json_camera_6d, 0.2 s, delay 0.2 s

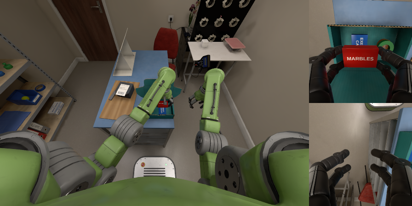R 287 12 704, 0 54 84, -100 0 0, 43, tips 18 -30 146, 18 30 146, -18 30 146, -18 -30 146. L 58 3 717, 0 54 84, -100 -1 1, 64, tips 19 40 147, 18 -41 146, -18 -40 146, -18 40 146. Base. Head 0 57. Camera 1571, 0 -54 -84
{"right": {"position": [0.287, 0.012, 0.704], "rotation": [0.003, 0.842, -0.540, -1.000, 0.003, -0.001], "gripper": 0.043, "thumb": [0.018, -0.030, 0.146], "index": [0.018, 0.030, 0.146], "middle": [-0.018, 0.030, 0.146], "ring": [-0.018, -0.030, 0.146]}, "left": {"position": [0.058, 0.003, 0.717], "rotation": [-0.008, 0.841, -0.541, -1.000, -0.006, 0.005], "gripper": 0.064, "thumb": [0.019, 0.040, 0.147], "index": [0.018, -0.041, 0.146], "middle": [-0.018, -0.040, 0.146], "ring": [-0.018, 0.040, 0.146]}, "base": [0.000, 0.000, 0.000], "head": [0.002, 0.998]}

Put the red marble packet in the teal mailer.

{"right": {"position": [0.286, 0.012, 0.704], "rotation": [0.003, 0.842, -0.540, -1.000, 0.004, 0.000], "gripper": 0.043, "thumb": [0.018, -0.029, 0.146], "index": [0.018, 0.029, 0.146], "middle": [-0.018, 0.029, 0.146], "ring": [-0.018, -0.030, 0.146]}, "left": {"position": [0.060, 0.027, 0.755], "rotation": [-0.008, 0.841, -0.540, -1.000, -0.006, 0.005], "gripper": 0.050, "thumb": [0.018, 0.023, 0.144], "index": [0.018, -0.016, 0.142], "middle": [-0.018, -0.015, 0.142], "ring": [-0.018, 0.015, 0.142]}, "base": [0.000, 0.000, 0.000], "head": [0.001, 0.998]}
